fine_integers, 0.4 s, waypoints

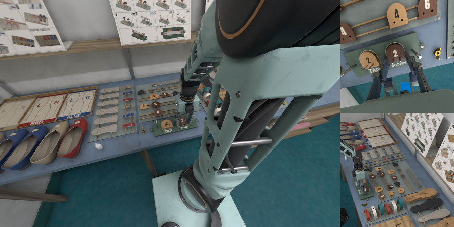R 337 -48 36, 0 0 -100, 0 -100 0, 56. Base. Camera -5 116 552, 62 -16 -77, -25 -97 0
33742,-4819,3621,31385,11,-26,5628,0,0,0

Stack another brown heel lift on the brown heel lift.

33748,-4823,3622,31385,148,-26,7152,0,-2,0
